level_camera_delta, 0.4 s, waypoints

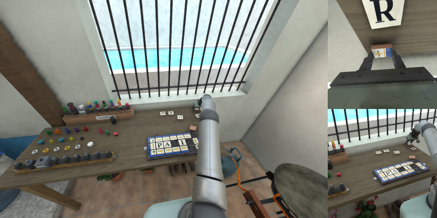R 321 670 854, -9 83 55, -99 0 -16, 49. Camera 703, 0 63 78, 100 0 0

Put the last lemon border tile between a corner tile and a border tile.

R467480389500454500489
